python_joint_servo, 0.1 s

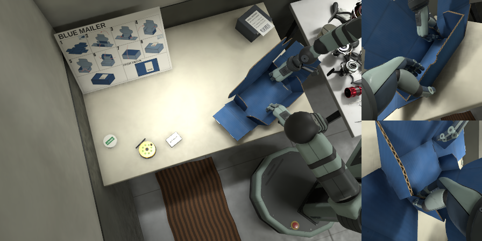R joints 118 15 3 106 -13 4 -95, 491 -204 34, 23 -30 -93, 26 94 -24, 0, tips 14 29 104, 17 39 104, 5 39 102, -10 39 101. L joints 109 -12 45 122 50 53 16, 398 -35 61, 18 -7 -98, -90 39 -19, 51, tips 13 -8 104, 17 -71 105, 3 -71 105, -10 -72 102. Torso joints 756. Base. Camera 478 509 1291, 18 -22 -96, -80 -60 -1
right.servo_j([2.065, 0.267, 0.056, 1.845, -0.231, 0.066, -1.650])
right.gripper.move(0.000)
right.move_thumb(0.014, 0.029, 0.104)
right.move_index(0.017, 0.039, 0.104)
right.move_middle(0.005, 0.039, 0.102)
right.move_ring(-0.010, 0.039, 0.101)
left.servo_j([1.908, -0.210, 0.780, 2.125, 0.876, 0.925, 0.273])
left.gripper.move(0.051)
left.move_thumb(0.013, -0.008, 0.104)
left.move_index(0.017, -0.071, 0.105)
left.move_middle(0.003, -0.071, 0.105)
left.move_ring(-0.010, -0.072, 0.102)
torso.move(0.756)
base.move(0.000, 0.000, 0.000)

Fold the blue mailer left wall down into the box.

right.servo_j([2.059, 0.266, 0.056, 1.840, -0.228, 0.066, -1.646])
right.move_thumb(0.021, 0.055, 0.092)
right.move_index(0.015, 0.023, 0.096)
right.move_middle(0.004, 0.031, 0.097)
right.move_ring(-0.010, 0.037, 0.100)
left.servo_j([1.909, -0.209, 0.780, 2.124, 0.873, 0.924, 0.270])
left.move_ring(-0.010, -0.072, 0.103)
